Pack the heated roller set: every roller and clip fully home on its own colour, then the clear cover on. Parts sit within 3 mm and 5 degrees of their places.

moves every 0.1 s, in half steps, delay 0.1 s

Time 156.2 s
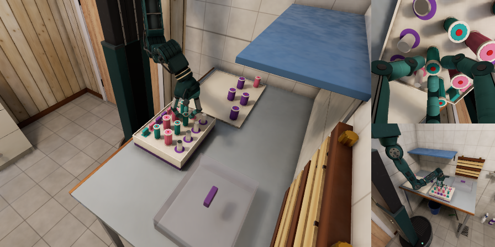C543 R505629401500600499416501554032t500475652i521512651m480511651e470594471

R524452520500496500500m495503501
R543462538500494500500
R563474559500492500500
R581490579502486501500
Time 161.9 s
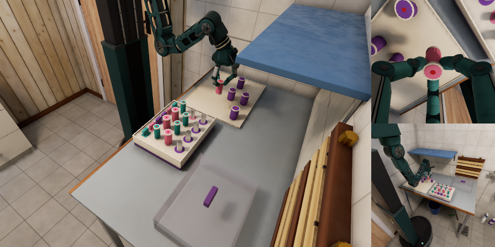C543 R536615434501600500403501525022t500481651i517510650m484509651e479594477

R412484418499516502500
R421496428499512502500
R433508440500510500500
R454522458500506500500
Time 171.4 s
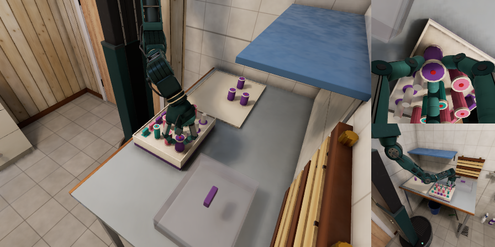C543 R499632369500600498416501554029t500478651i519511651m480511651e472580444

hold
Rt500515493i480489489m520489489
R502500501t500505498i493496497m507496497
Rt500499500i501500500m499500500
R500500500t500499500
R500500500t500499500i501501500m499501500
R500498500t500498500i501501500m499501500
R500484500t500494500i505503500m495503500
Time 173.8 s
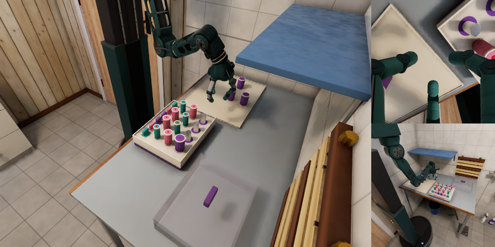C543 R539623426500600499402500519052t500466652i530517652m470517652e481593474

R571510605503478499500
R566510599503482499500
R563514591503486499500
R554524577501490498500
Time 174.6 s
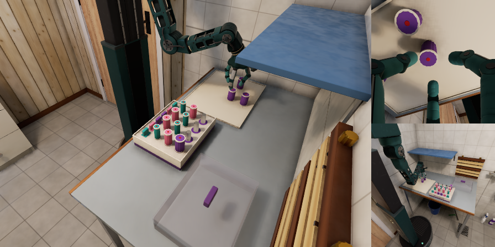C543 R563632461499600499400499496052t500466652i530517652m470517652e487593485

R502520501
R499510497
hold
R500500500
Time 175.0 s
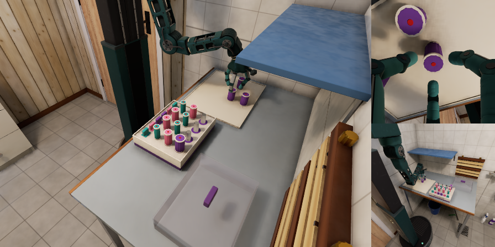C543 R564637463500600499400500496052t500466652i530517652m470517652e487593486

hold
R500502500t500503500i498499500m502499500
R500514500t500508500i493496500m507496500
R499528502t500512500i490494500m510494500
R499528502t500503499i497498499m504498499
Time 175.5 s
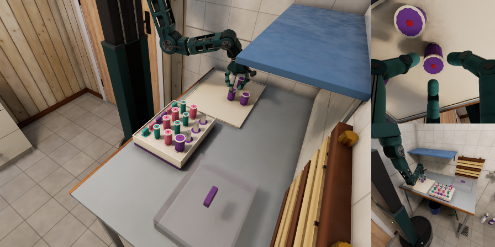C543 R564639463500600499400500496039t500473652i524514652m476514653e486594486

R498520499t500511496i486492494m514492494
Rt500503500i497498500m501500500
Rt500506499i493496498m507496498
R500502500t500514494i482490491m519489491
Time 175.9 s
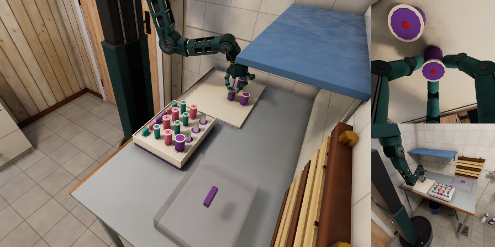C543 R564642463500600499400500496032t500476652i521512652m478513652e486594486

Rt500522488i472484482m529483482
Rt500520490i474485484m526485484
Rt500518491i476486486m525486485
R500490500
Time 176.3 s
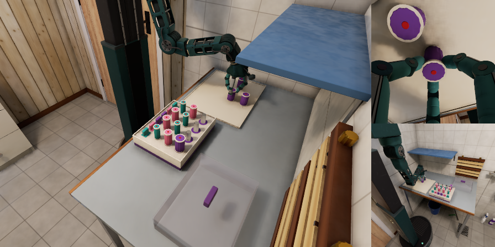C543 R564642463500600499400500496029t500478651i520512651m480512651e486594486

R498476499m524486486
R492460488500502500500
R482450474500504500500
R468448451500508500500
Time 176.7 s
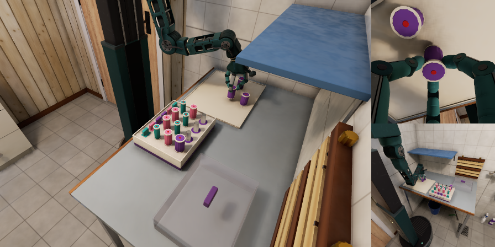C543 R562635460500600499400500498029t500478651i520512651m480512651e486594485

R454452431502514501500
R441462415502518501500
R435468404500522500500
R430472400499526502500
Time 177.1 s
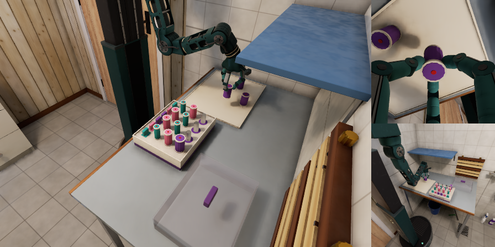C543 R551626443501600500401501510029t500478651i520512651m480512651e483594480

R430474400499528502500t500517492i477487487m524487486
R432474400499530502500
R432472400500530500500
R431472398499530502500
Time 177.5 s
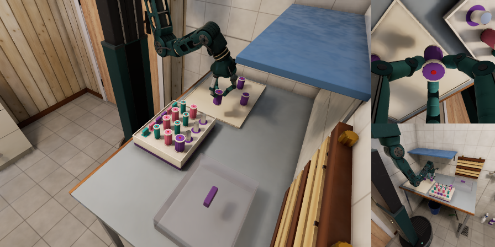C543 R536620422501600501405500531029t500478651i520512651m480512651e481592473

R432474398497530501500
R432474400497530501500
R431474402500528500500
R434476405500522500500
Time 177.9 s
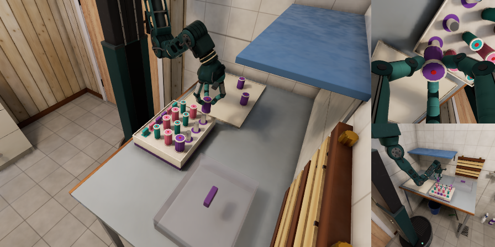C543 R521615401501600500414500551029t500478651i520512651m480512651e480589462

R440482412499518502500
R450494425497514501500
R458508438497510501500
R471522459500506500500
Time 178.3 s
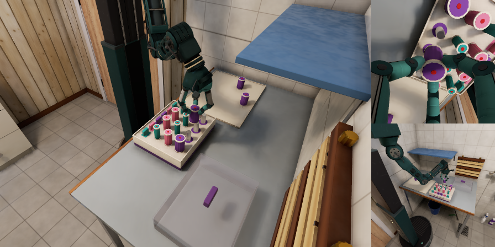C543 R510614385500600500420500560029t500478651i520512651m480512651e477584452

R482530476500504500500
R494526489
R497520497i476488487m524487486
Ri476488487m524487486
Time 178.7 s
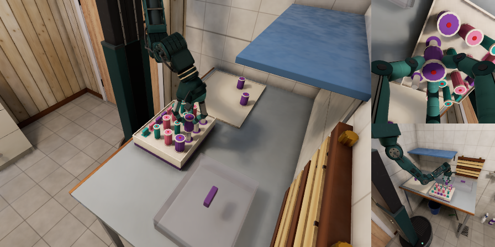C543 R507619381500600501421500561029t500478651i520512651m480512651e476584451

Ri476488487m524487486
R502500501i476488487m524487486
Ri476488487m524488486
Ri476488487m524488486
R500504500497500501500i476488487m524488486
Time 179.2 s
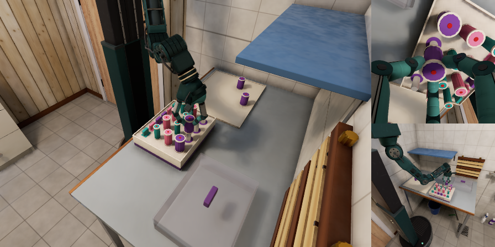C543 R507620381500600500421500561029t500478651i520512651m480512651e476584451

R501510503i476488487m524488486
R501518503i476488487m524488486
R502524501i476488487m524488486
R500532500i476488487m524488486
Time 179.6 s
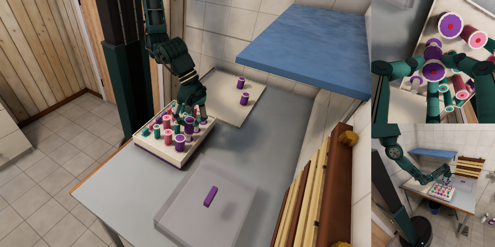C543 R508622381500600499421500561029t500478651i520512651m480512651e476585453

R500536500i476488487m524488486
R500534500i476488487m524488486
R500528500i476488487m524488486
R502522501i476488487m524488486
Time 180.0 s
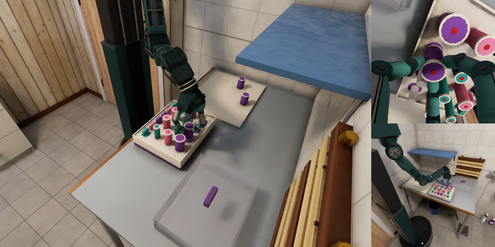C543 R508629381500600499421500561029t500478651i520512651m480512651e475586454

R501514503i476488487m524488486
Ri476488487m524488486
Ri476488486m524488486
R500502500i476488486m524488486
Ri476488486m524488486
Rt500513494i481491491m519491491
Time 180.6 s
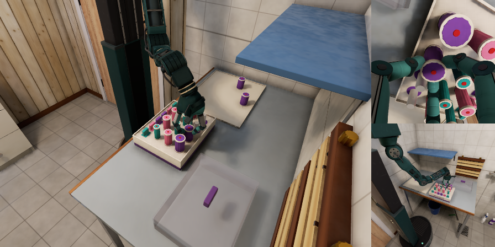C543 R507632381500600499421501561029t500478651i520512651m480511651e475586455

Rt500505498i493497497m507497497
R502500501t500499500i501500500m499500500
Rt500499500
Rt500498500i501501500m499501500
Rt500498500i501501500m498501500
R500498500t500494500i504503500m495503500
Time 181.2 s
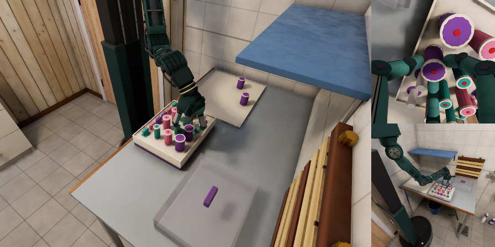C543 R508632381500600499421500561034t500475651i523513652m478513652e475586455

R500484500t500492500i508505500m493504500
R500466500t500493501i507504501m494504501
R508454507t500495501i504502501
R517452517500496500500
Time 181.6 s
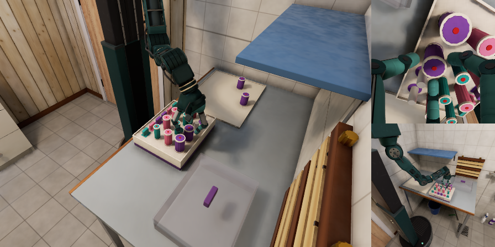C543 R508628381500600499421500561049t500468652i529517652m472516652e475586454

R535460537500494500500
R554474555502492501500
R572490573502486501500
R583502584500482500500
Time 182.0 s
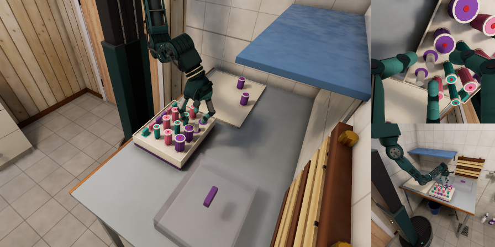C543 R515620388500600499419500558052t500465652i530517653m471517652e478587457

R589508591500478500500
R589510591502476501500
R591512591502474501500
R589512591501472498500
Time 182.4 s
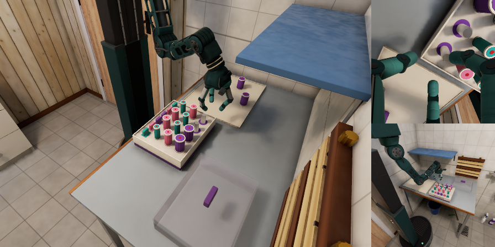C543 R533621407499600499411500545052t500465652i530517653m471517652e483589465

R589512591501472498500
R589510591503474499500
R589510591503474499500
R589510591501474498500
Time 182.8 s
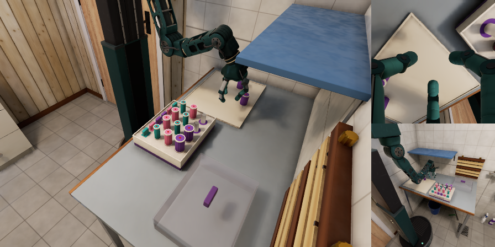C543 R552624426499600499404500526052t500465652i530517653m471517652e489590472

R585512585501478498500
R580516581501482498500
R567524569501488498500
R555530556501490498500
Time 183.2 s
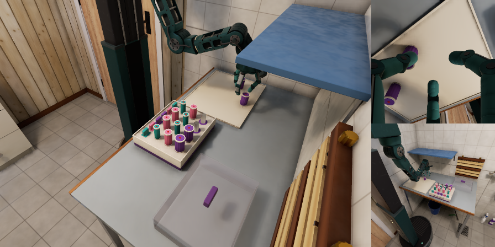C543 R570626444500600500401500510052t500465652i530517653m471517652e497588476

R536536535
R520538521500496500500
R509532510
R503520503
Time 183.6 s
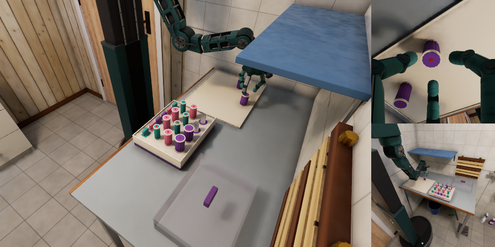C543 R579635453499600500400499505052t500465652i530517653m471517652e501587479

R500510500501500498500
hold
hold
hold
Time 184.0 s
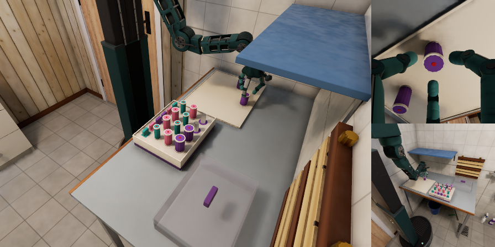C543 R579637453500600500400500505052t500465652i530517653m471517652e501587479

R500514500t500506500i495497500m505497500
R500528500t500511500i490494500m510494500
R498528499t500511500i490494500
R500518500t500507498i491495497m509495497
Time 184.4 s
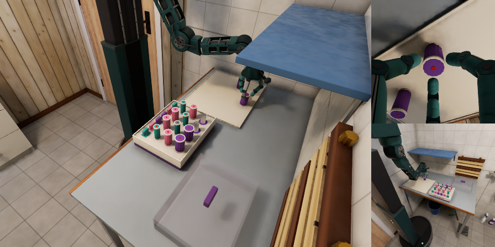C543 R579640453500600500400500505038t500473653i524514653m477513653e501587479

R500510500t500501500i499499500m501500500
Rt500506498i492495497m508495497
Rt500513495i484491493m516491493
Rt500520491i476486486m524486486
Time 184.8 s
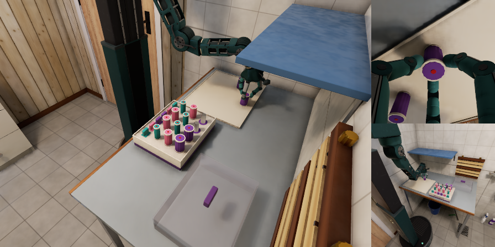C543 R579642453500600500400500505032t500476652i521512652m479512652e500587479

Rt500519491i477486487m523487487
R500500500t500517492i478487488m521488488
R500490500t500516493i479488489m520488489
R498476499
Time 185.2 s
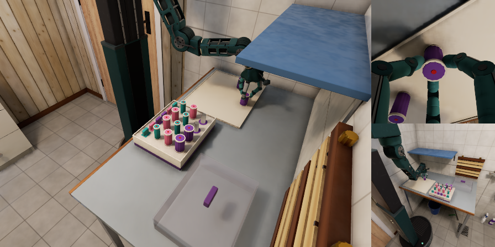C543 R579641453500600500400500505030t500477652i521512652m480511652e500587479

R489458489500502500500t500515493
R476448478500506500500
R457446457500510500500i480488490m519489490
R437450441500514500500
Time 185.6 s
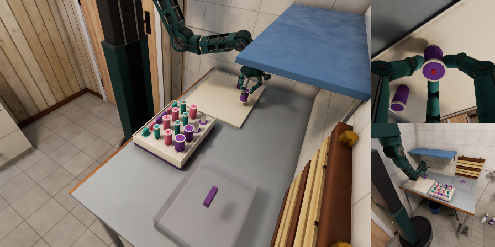C543 R574631449500600500400500508030t500477652i521512652m480511652e498588478

R421458426500520500500
R414466419500524500500
R411470416501528503500
R412470416501530503500
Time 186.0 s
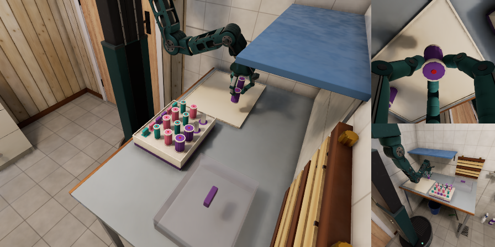C543 R559624435501600500403501522030t500477652i521512652m480511652e492590475

R412470416499530502500
R412470416499530502500
R411470414499530502500
R411470414499528502500
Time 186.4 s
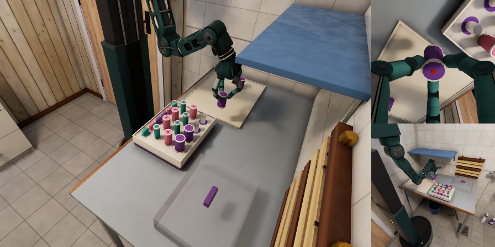C543 R540618417500600500410500543030t500477652i521512652m480511652e486590470

R417474420499522502500
R423478427499518502500
R434492438500514500500
R447506449500512500500
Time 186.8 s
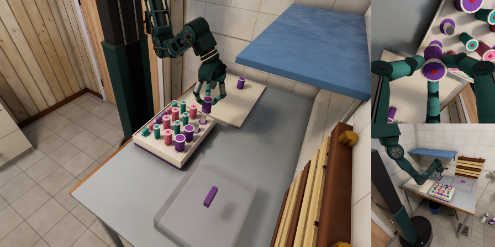C543 R523613401500600500418500557030t500477652i521512652m480511652e482588462

R463520464
R476528478497504501500
R490528492
R498520499
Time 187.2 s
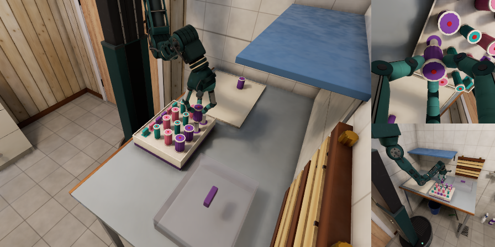C543 R515618394500600500421500561030t500477652i521512652m480511652e478588460

hold
hold
R500500500
hold
hold
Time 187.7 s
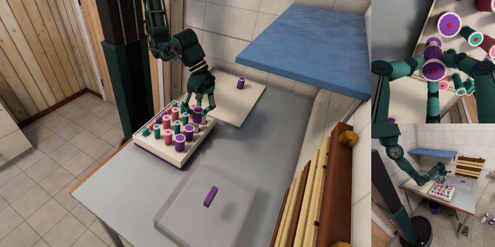C543 R515619394500600500421500561030t500477652i521512652m480511652e478589460

R500504500499500502500
R502508501499500504500
R502516501
R500522500
R500532500
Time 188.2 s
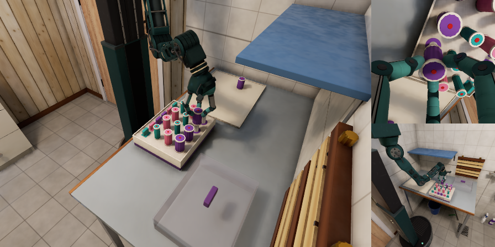C543 R516621394498600499421499561030t500477652i521512652m480511652e478589461

R500536500
R500534500
R500530500
R500522500
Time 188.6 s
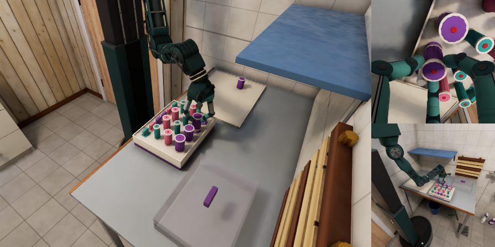C543 R516628394498600499421499561030t500477652i521512652m480511652e477590463

R500512500
R500506500i480488489m519490490
hold
hold
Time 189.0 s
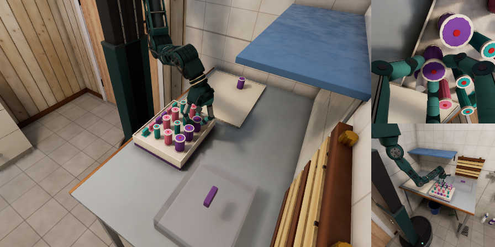C543 R516631394498600499421499561030t500477652i521512652m480511652e477590464

R500500500t500507497i489494495m510495496
Rt500501500i499500500m501500500
Rt500499500i501500500m499500500
Rt500499500i501501500m499501500
R500500500t500498500i501501500m499501500
R500496500t500498500i502501500m498501500
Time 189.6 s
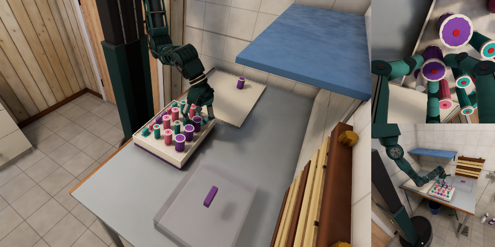C543 R516631394498600499421499561035t500475652i523513653m478513652e477590464

R500482500t500491500i507504500m492504500
R501466503
R506454511500498500500
R517452524500496500500
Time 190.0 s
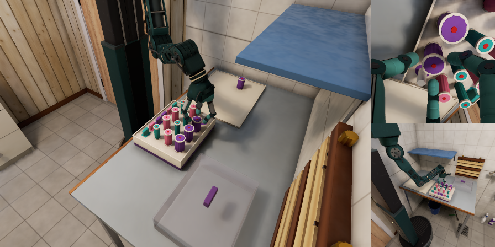C543 R516625395498600499420499561051t500466652i529517653m471517652e477590463

R532460545500492500500t500499500
R545476565500488500500
R558492587500482500500
R568502600502476501500
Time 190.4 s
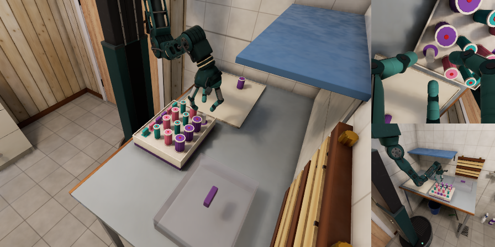C543 R525620407499600498415500553053t500465652i530517653m470517652e480591468

R572506606502472501500
R572508606503468499500
R572510608503464499500
R571510605503464499500
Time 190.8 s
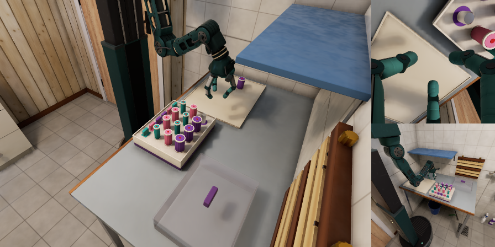C543 R539621427499600499407499536053t500465652i530517653m470517652e481593475

R571510605501462498500
R572510606503462499500
R572510606503462499500
R573510604503464499500
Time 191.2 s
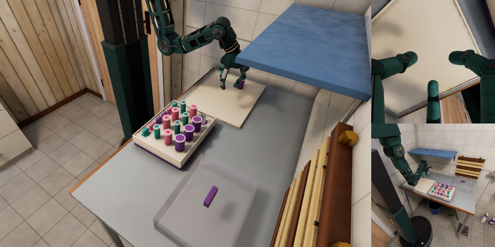C543 R556623452499600499400499506053t500465652i530517653m470517652e486593482

R572510606503466499500
R572510606501468498500
R569510602501470498500
R565514596503476499500
